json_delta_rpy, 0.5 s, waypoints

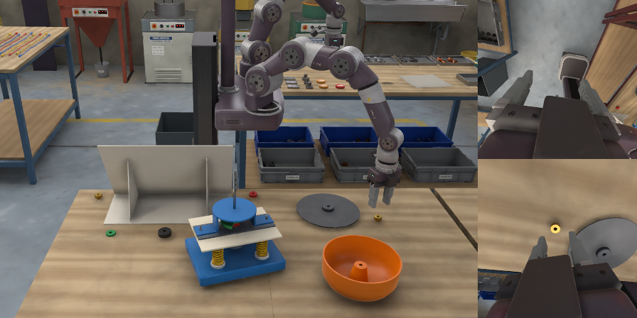R 431 -444 75, -1 0 -100, -94 -35 1, 46. L 400 301 332, 0 0 -100, 0 -100 0, 94. Base. Camera -105 -1801 914, 5 89 -45, 100 -4 2

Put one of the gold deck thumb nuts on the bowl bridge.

{"right": {"position": {"x": 3.6, "y": -1.3, "z": -57.2}, "rotation": {"roll": -0.1, "pitch": -0.7, "yaw": 2.0}}, "left": {"position": {"x": -0.1, "y": -0.2, "z": 0.1}, "rotation": {"roll": 0.0, "pitch": -0.1, "yaw": 0.0}}, "base": {"forward": -0.2, "left": 0.1, "turn_left": 0.0}}
